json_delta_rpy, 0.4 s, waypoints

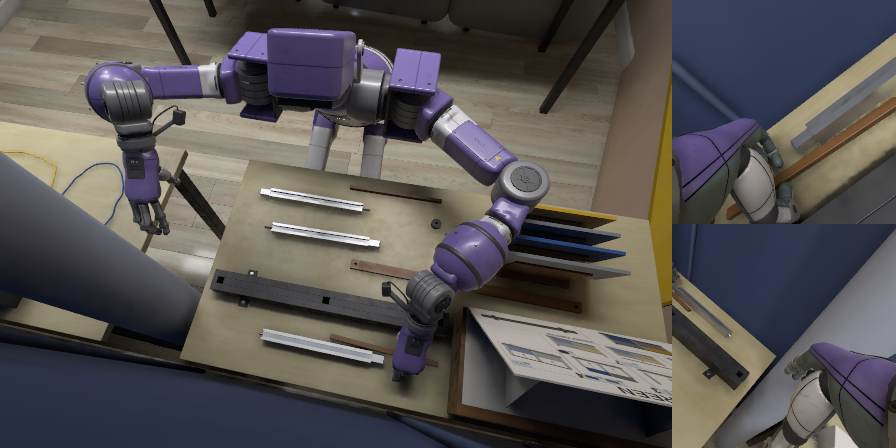R 484 -271 961, 0 0 -100, 99 16 0, 96, tips 15 -12 123, 21 106 124, 4 106 125, -13 107 122. L 656 272 745, 0 0 -100, -100 3 0, 12, tips 17 -28 106, 18 -66 107, 6 -44 74, -10 -40 66. Base. Camera 762 183 1657, -40 -13 -91, -22 97 -4

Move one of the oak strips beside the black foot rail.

{"right": {"position": {"x": 0.2, "y": 0.1, "z": 0.1}}, "left": {"position": {"x": -0.5, "y": -0.3, "z": -1.8}, "rotation": {"roll": 0.1, "pitch": -0.4, "yaw": 0.0}, "grip": 0.05, "thumb": {"thumb_x": 0.0, "thumb_y": -5.0, "thumb_z": 0.0}, "index": {"index_x": 0.0, "index_y": 3.9, "index_z": 0.0}, "middle": {"middle_x": -0.4, "middle_y": -0.1, "middle_z": -0.8}, "ring": {"ring_x": 0.0, "ring_y": -0.8, "ring_z": -0.3}}}
